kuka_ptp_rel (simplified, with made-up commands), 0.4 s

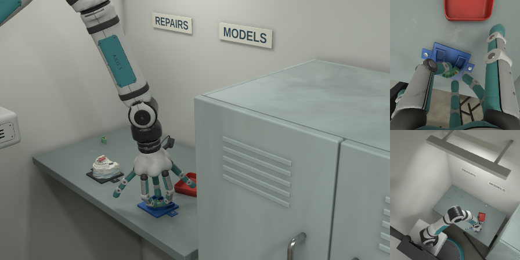R joints 39 43 117 8 14 82, 428 -288 41, 10 -4 -99, -63 -78 -3, 33, tips 0 -24 147, 97 -32 142, 14 20 147, -14 20 146, -111 -36 130. Torso joints 809. Base. Camera -341 -1144 695, 68 63 -37, 67 -74 -2

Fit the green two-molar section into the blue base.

PTP_REL {A1 -4.52, A2 -5.96, A3 1.28, A4 -3.01, A5 4.97, A6 4.53}
GRIP(32.8)
SET_index({index_x 2.2, index_y -0.7, index_z -1.4})
